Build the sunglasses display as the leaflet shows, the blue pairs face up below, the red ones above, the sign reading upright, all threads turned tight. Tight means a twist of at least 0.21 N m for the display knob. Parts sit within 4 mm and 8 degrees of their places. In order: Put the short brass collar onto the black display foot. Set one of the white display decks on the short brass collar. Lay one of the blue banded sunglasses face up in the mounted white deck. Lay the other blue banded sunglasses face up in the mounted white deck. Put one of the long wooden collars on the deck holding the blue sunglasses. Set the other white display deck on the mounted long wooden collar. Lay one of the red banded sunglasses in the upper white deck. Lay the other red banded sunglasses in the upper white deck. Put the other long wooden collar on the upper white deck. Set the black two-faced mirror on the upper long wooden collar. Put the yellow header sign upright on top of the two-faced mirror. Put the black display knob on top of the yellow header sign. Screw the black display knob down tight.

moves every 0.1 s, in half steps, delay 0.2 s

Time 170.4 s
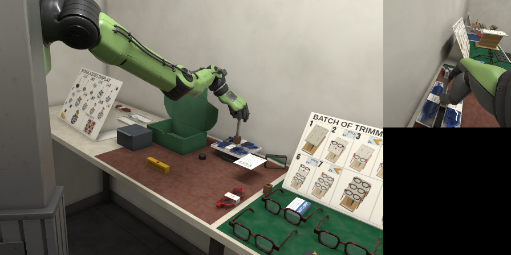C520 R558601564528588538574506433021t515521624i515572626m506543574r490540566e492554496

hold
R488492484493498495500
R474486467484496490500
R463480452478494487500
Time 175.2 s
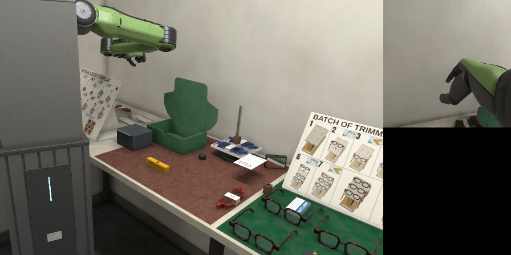C520 R439564655516572567585455528021t515521624i515572626m506543574r490540566e476528588

hold
hold
hold
R486496503497496503500t500496501i500504500
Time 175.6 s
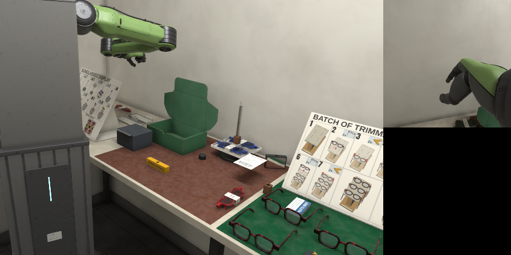C520 R439564655516573567585455529021t515521624i515572626m506543574r490540566e476528588

R471498514491490506500
R469522536490482508500t500497500
R479548554493474509500
R495570556493474509500
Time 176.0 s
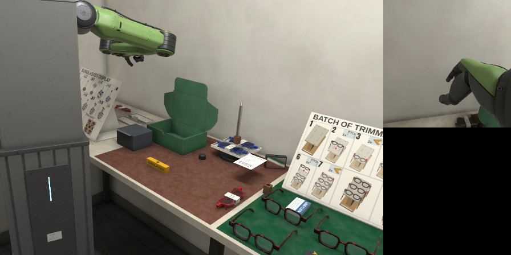C520 R434566659508576564584460537027t515518625i515576626m506543574r490540566e475535586

R509584550491476510500
R521596537490478513500
R529600523489480515500
R533604506486482519500
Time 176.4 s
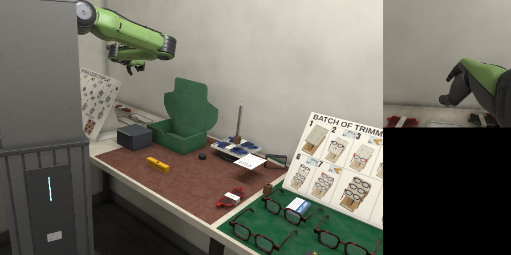C520 R434581669493580560579468552027t515518624i515576626m506543574r490540566e476536584

R534606493484484519500
R532606478482486520500
R528604463481486523500
R515596451484486524500
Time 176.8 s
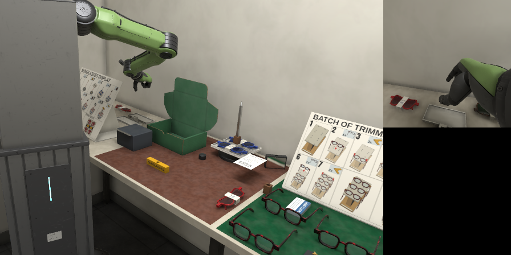C520 R440604669475583549575484565027t515518624i515576626m506543574r490540566e478534581

R500586446486488523500
R484570450491488521500
R475550460496490517500
R483524479497496510500
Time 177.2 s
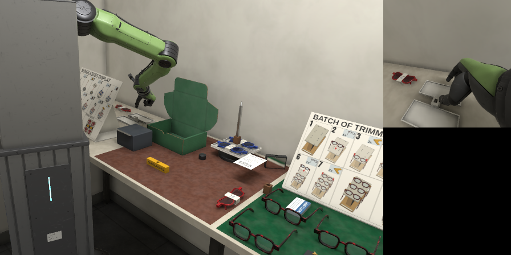C520 R442624659456582536569505572027t515518624i515576626m506543574r490540566e479542573

R495506493
hold
hold
R493516516506500504500
R484534530511500506500
